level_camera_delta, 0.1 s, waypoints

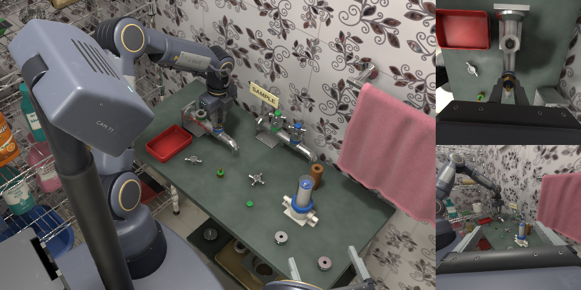R 200 829 438, -18 7 98, 98 -6 18, 110. L -3 1018 1002, -1 100 -1, 73 1 68, 21. Base. Camera 1123, 0 75 66, 100 0 0

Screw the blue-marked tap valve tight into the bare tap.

R500500500 L501502500500501500497 B500499500
